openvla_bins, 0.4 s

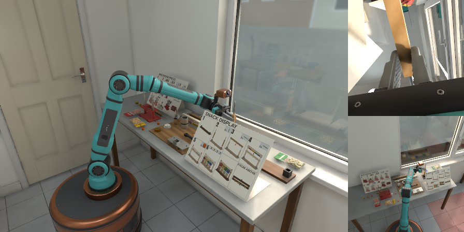R 340 14 1338, 60 48 -64, 80 -27 54, 17. Base. Camera 779, -2 -91 -42

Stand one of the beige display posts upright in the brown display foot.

128 134 131 128 128 128 0 128 128 128
